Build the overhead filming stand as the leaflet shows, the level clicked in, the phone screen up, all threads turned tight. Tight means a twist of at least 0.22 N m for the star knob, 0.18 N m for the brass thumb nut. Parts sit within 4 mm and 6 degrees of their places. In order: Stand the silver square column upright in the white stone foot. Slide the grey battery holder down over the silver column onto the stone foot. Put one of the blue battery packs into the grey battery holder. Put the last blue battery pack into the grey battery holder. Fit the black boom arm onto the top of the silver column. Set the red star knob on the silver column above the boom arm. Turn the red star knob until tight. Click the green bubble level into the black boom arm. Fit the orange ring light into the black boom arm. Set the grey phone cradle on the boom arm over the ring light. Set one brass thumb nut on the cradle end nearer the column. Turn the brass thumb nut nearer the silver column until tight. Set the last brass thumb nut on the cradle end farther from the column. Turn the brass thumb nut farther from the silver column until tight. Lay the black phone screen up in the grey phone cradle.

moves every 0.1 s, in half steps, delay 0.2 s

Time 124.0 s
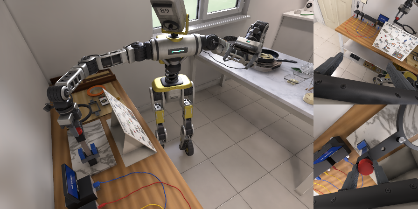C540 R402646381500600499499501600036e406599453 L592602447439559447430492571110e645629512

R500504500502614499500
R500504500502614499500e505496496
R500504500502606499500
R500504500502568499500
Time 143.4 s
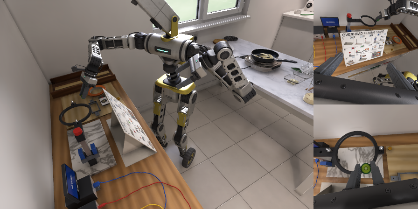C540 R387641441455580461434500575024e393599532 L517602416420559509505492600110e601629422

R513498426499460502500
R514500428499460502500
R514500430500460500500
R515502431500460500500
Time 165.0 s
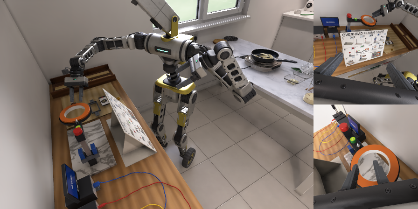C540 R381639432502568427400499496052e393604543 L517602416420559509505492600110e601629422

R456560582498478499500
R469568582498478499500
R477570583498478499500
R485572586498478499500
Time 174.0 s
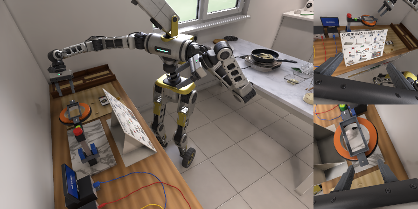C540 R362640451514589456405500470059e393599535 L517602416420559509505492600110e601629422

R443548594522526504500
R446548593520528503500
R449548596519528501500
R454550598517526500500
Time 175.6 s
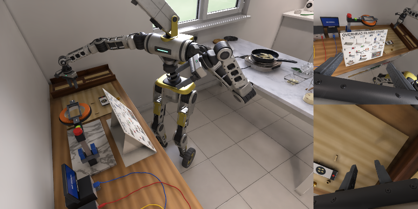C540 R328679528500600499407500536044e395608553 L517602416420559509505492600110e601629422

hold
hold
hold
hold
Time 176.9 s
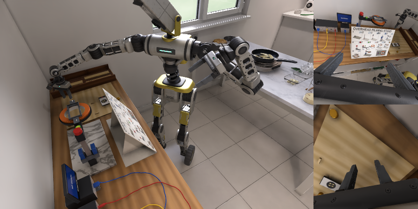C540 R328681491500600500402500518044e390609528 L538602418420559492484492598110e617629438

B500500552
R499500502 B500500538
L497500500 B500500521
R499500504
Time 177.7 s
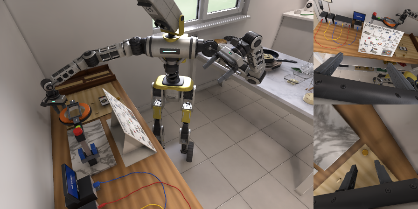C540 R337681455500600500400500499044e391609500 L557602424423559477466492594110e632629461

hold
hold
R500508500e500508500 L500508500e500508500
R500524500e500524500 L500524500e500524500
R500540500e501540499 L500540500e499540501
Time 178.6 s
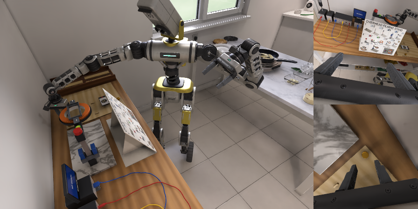C540 R337690455500600500400500499044e391616500 L557611424423559477466492594110e632637462

R500528500e497536506 L500530500e504528496
R499514501
R500502500
hold
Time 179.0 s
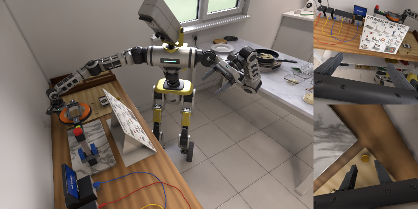C540 R337697455500600500400500499044e391625500 L557619423423559477466492594110e632645462

hold
hold
R500514500
R501530499
R501544496
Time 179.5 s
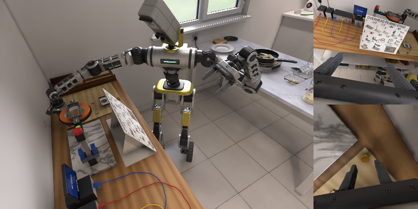C540 R337697455500600500400500499044e391626500 L557619423423559477466492594110e632645461

R501550496
R501542499
R500530500
R500514500
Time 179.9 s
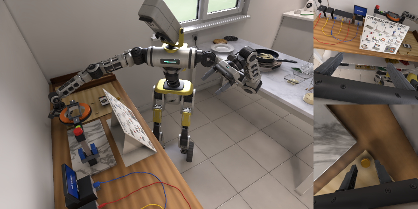C540 R337705454500600500400500499044e393630496 L557619423423559477466492594110e632645461

R500506500
hold
R500500500500500500460
R500500500500500500460
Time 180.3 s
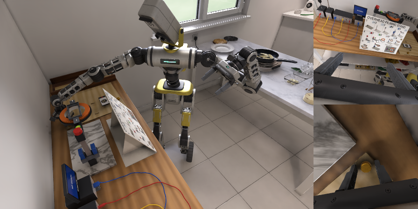C540 R337709455500600500400500499044e394633493 L557619423423559477466492594110e632645461

R500498500500500500462
hold
hold
R500488500
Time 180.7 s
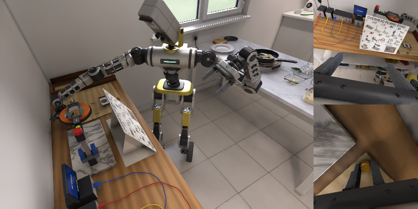C540 R337709455500600500400500499025e394633493 L557619423423559477466492594110e632645461

R500472500
R500442500499498499500
R500414497
R503394494500498500500
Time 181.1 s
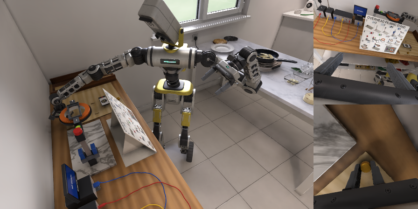C540 R337705454500600500400500499025e393631495 L557619423423559477466492594110e632645461

R505388489500496500500
R508388480500492500500
R511390471501486499500
R518396459501480499500
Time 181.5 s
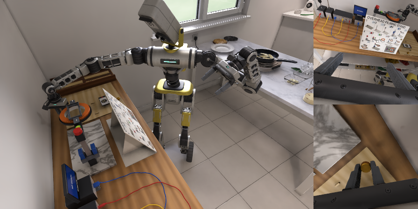C540 R338683453500600499400500496025e390621502 L557619424423559477466492594110e632645461

R527404449500478500500
R538410443500478500500
R548414441500478500500
R558420442500480500500
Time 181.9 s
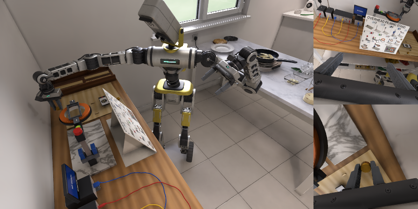C540 R342661443500600500402500482025e391614497 L557619423423559477466492594110e632645461

R567426445500480500500
R575438442500482500500
R582452438500484500500
R589472436500486500500
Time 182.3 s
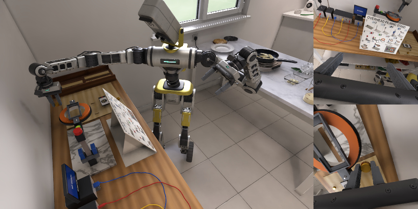C540 R355644431500600500406500467025e394607490 L557619423423559477466492594110e632645461

R592490436501488499500
R592504436501488499500
R589512439500490500500e521498467
R568518455499492499500
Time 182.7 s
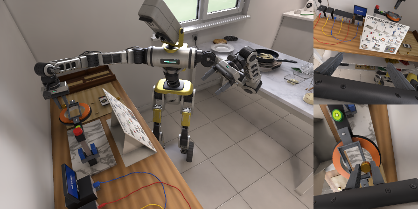C540 R374639418500600500409500458025e397605484 L557619424423559477466492594110e632645461

R543516472
R520512485499498499500
hold
hold
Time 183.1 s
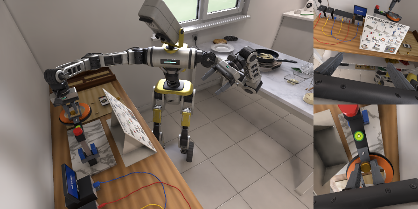C540 R386642409500600500411500454025e400605478 L557619423423559477466492594110e632645461

hold
hold
R500500500500458500500
R500500500501416501500
R500500500501398501500
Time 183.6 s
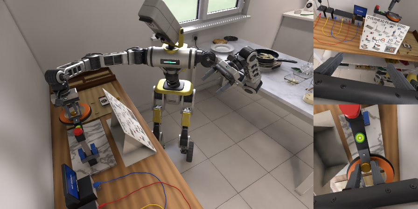C540 R387643409500600500413500451025e401605477 L557619423423559477466492594110e632645461

R500500500500396500500
R499500501500396500500
R499500501500396500500
R500500500500396500500
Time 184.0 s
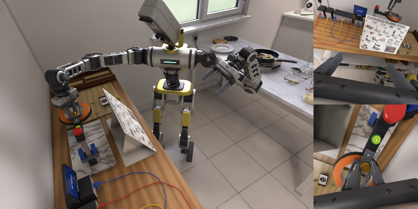C540 R387643409500600500470500405025e401605477 L557619423423559477466492594110e632645461

R500500500501396499500
R500500500500396500500
R501500499500396500500
R500498500500396500500
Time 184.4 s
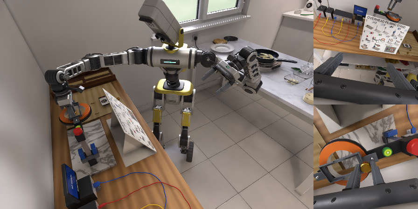C540 R387643409500600500544500410025e401606477 L557619423423559477466492594110e632645461

R501500499500404500500
R505504491500440500500
R510510484500476500500
R511514480
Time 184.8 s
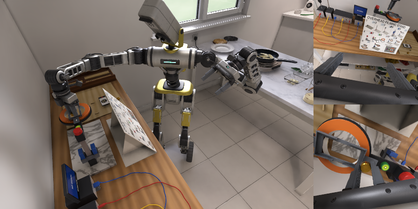C540 R387643408500600500591500460025e401606477 L557619423423559477466492594110e632645461

R510518481
R505518489
R504516496
R501514499
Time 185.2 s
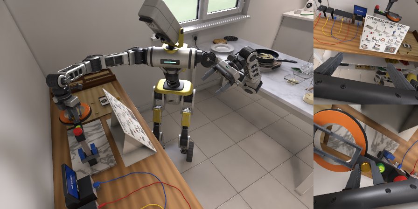C540 R389646405500600500593500464025e403607474 L557619423423559477466492594110e632645461

R500510500500508500500
R500506500500546500500
R500502500500588500500
R500502500501608501500
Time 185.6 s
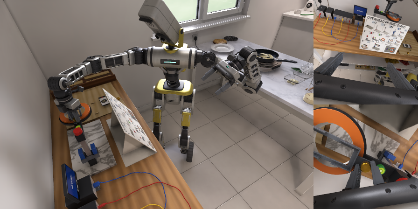C540 R389649404500600500591500459025e403608474 L557619423423559477466492594110e632645461

R500502500501612501500e501494499
R500502500501614501500
R500502500501614501500
R500502500501614501500
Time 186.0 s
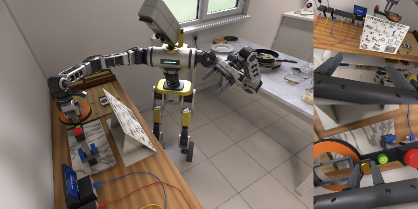C540 R389649404500600500536500407025e403608474 L557619424423559477466492594110e632645461

R500502500500614500500
R500502500500614500500
R500502500500614500500
R499502499500614500500
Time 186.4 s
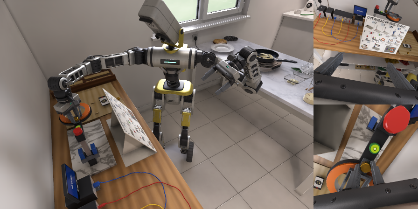C540 R389649404500600500455500411025e403608474 L557619423423559477466492594110e632645461

R499502499500614500500
R499502499500612503500
R499502499500612503500
R500502500501614501500
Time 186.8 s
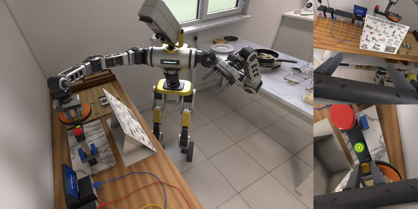C540 R389649404501600500404501473025e403608474 L557619424423559477466492594110e632645461

R500502500500614500500
R499502499500614503500
R497502500501614501500
R499502501501614501500e499496501
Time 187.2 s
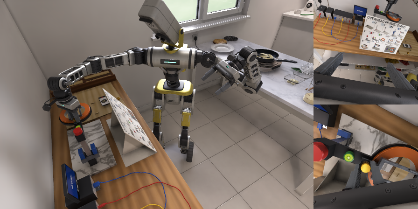C540 R389649404501600500410501544025e403608474 L557619423423559477466492594110e632645461

R499502501501614501500
R500502500501614501500
R500502500501614501500
R500502500501614501500
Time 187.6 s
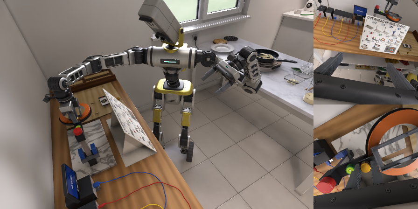C540 R389649404500600499482501598025e402608474 L557619424423559477466492594110e632645461

R499502501500614500500
R500502500500614500500
R500502500500612500500
R500502500500612500500
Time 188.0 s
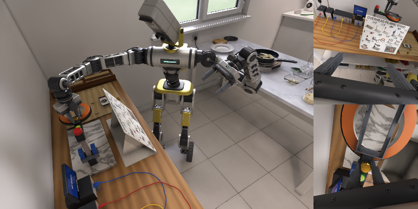C540 R389649404500600500561500580025e402608474 L557619423423559477466492594110e632645461

R500502500500606500500
R500502500500568500500
R500502500501526501500
hold
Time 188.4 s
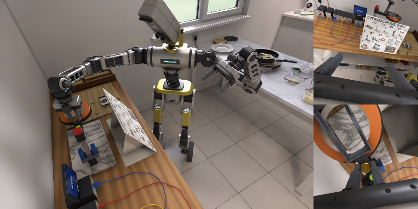C540 R389649404501600500599499515025e403609474 L557619423423559477466492594110e632645461

hold
R500500500499500501510
R500496500499492501500e499492504
R500496500500452500500e501488501
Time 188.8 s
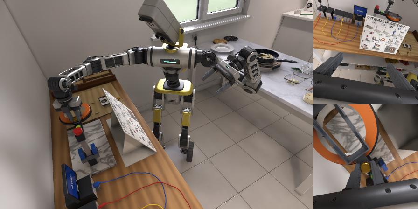C540 R389649404500600500600500510027e403609474 L557619423423559477466492594110e632645461

R500496500500410500500
R500498500500390500500
R500500500500388500500
R500500500500386500500
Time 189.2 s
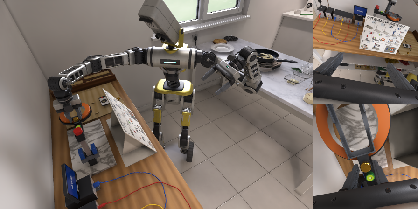C540 R389648404500600500586500551035e403607474 L557619423423559477466492594110e632645461

R500500500500386500500
R500500500500386500500
R499500499500386500500
R499500499500386500500
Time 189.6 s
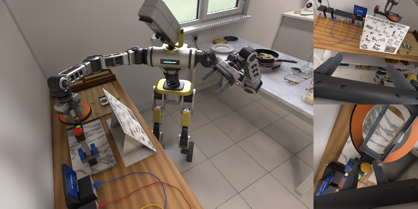C540 R389648405500600500521500598035e403607474 L557619423423559477466492594110e632645461

R500500500500386500500
R500500500500386500500
R500500500500386500500
R500500500500386500500
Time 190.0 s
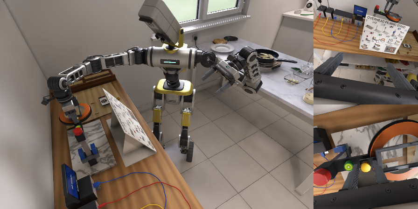C540 R389648404500600500441500581035e403607474 L557619423423559477466492594110e632645461

R500502500499386499500
R500500500499388499500
R500500500500388500500
R500500500500386500500
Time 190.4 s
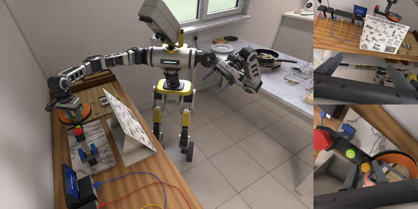C540 R389649404500600500401500511035e403608474 L557619423423559477466492594110e632645461

R500500500500386500500
R500500500500386500500
R500500500500386500500
R500500500500386500500
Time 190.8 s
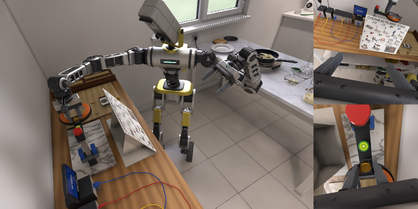C540 R389649404500600500425500434035e403608474 L557619423423559477466492594110e632645461

R500500500500386500500
R500500500500386500500
R500500500500386500500
R500500500500386500500
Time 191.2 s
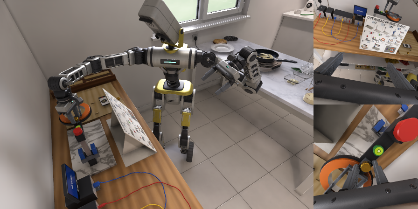C540 R389649404500600500498500400035e403608474 L557619423423559477466492594110e632645461

R500500500500386500500
R500500500500386500500
R500500500500394500500
R500500500500434500500
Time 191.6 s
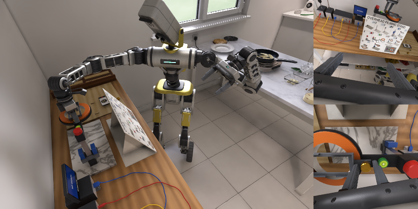C540 R389649404500600500573500431035e402608474 L557619423423559477466492594110e632645461

R500500500500476500500
hold
R500500500501500501465
Re501492499
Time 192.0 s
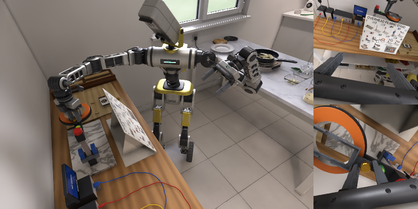C540 R389649404500600499594500465035e402608474 L557619423423559477466492594110e632645461

R500500500500500500500
hold
R500500500500508500500
R500500500500546500500
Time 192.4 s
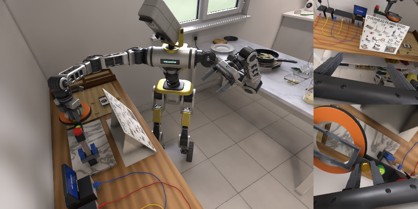C540 R389649404500600500594500465024e402607474 L557619423423559477466492594110e632645461

R500500500500588500500
R500502500500610500500
R500502500500614500500
R500502500500614500500
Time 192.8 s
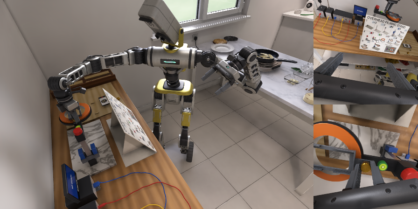C540 R389649404500600500571500430024e402607474 L557619423423559477466492594110e632645461

R500502500500614500500
R499504501501614501500
R499504501501614501500
R499504501501614501500
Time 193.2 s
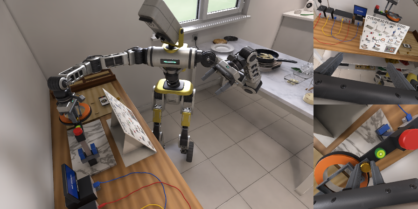C540 R390649404501600500496500400024e402608474 L557619423423559477466492594110e632645461

R499504501501614501500
R499504501501614501500
R499504501500614500500
R499504501500614500500
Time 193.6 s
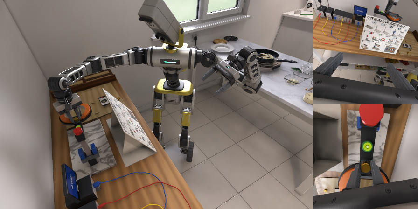C540 R390649404500600500430500428024e403608474 L557619423423559477466492594110e632645461

R499504501501614501500e500494500
R499504501501614501500
R499504501501614501500
R499504501501614501500
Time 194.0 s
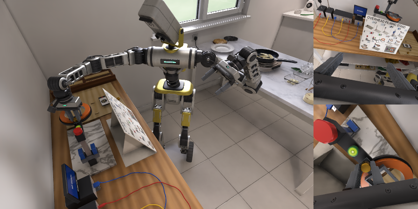C540 R389649404501600500400501503024e402608474 L557619423423559477466492594110e632645461

R499504501501614501500
R499504501501614501500
R499504501501614501500
R500504500503614500500
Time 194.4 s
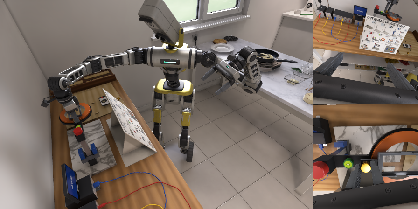C540 R389649404501600499443501582024e402608474 L557619424423559477466492594110e632645461

R500504500503614500500
R500504500503614500500
R500504500503614500500
R500504500503614500500
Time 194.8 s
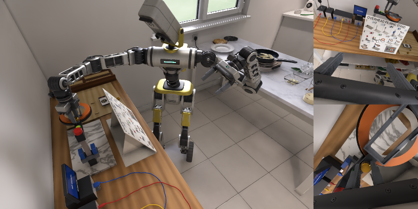C540 R389649404500600499513501599024e402608474 L557619424423559477466492594110e632645461

R500504500501614501500
R500504500501614501500
R500504500500606500500
R500504500500568500500
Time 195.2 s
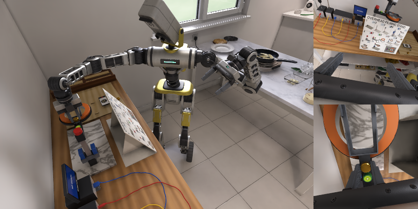C540 R389649404500600500587500548024e402608474 L557619424423559477466492594110e632645461

hold
hold
hold
R499500499501500501510
